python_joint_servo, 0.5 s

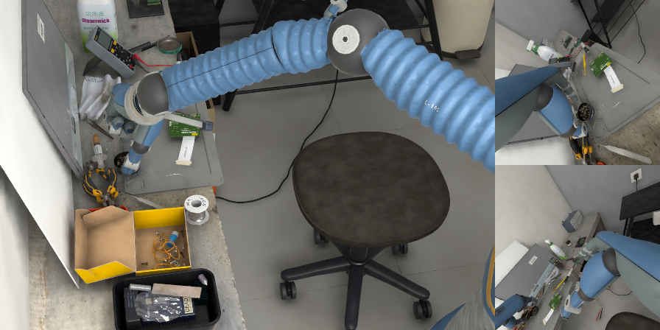R joints 129 50 33 117 11 30 5, 777 -225 279, 43 76 -49, 83 -55 -12, 154, tips 26 -17 196, 37 167 199, 7 168 200, -22 168 194. L joints 103 -14 -33 55 -86 36 67, 965 248 60, 27 24 -93, -66 75 0, 49, tips 27 -23 198, 27 -125 200, 11 -70 120, -18 -64 107. Torso joints 66. Camera 10 1233 1319, 39 -60 -70, -83 -55 1
right.servo_j([2.257, 0.867, 0.570, 2.047, 0.192, 0.516, 0.094])
right.gripper.move(0.154)
right.move_thumb(0.026, -0.017, 0.196)
right.move_index(0.037, 0.167, 0.199)
right.move_middle(0.007, 0.168, 0.200)
right.move_ring(-0.022, 0.168, 0.194)
left.servo_j([1.796, -0.238, -0.573, 0.961, -1.504, 0.633, 1.172])
left.gripper.move(0.049)
left.move_thumb(0.027, -0.023, 0.198)
left.move_index(0.027, -0.125, 0.200)
left.move_middle(0.011, -0.070, 0.120)
left.move_ring(-0.018, -0.064, 0.107)
torso.move(0.066)

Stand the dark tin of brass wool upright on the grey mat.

right.servo_j([2.257, 0.868, 0.570, 2.047, 0.191, 0.514, 0.094])
left.servo_j([1.756, -0.226, -0.556, 0.938, -1.467, 0.604, 1.123])
left.gripper.move(0.046)
left.move_thumb(0.027, -0.025, 0.198)
left.move_index(0.027, -0.124, 0.199)
left.move_middle(0.011, -0.070, 0.119)
